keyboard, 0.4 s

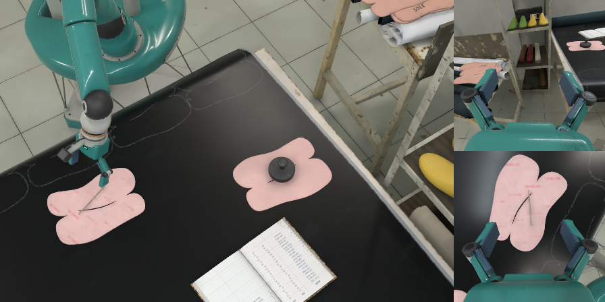R -350 1474 794, -23 93 -30, -79 0 61, 96. L 158 1368 1568, 60 7 -80, -80 17 -58, 96. Camera 2357, 1 86 51, 100 -1 0

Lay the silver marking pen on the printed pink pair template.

esc
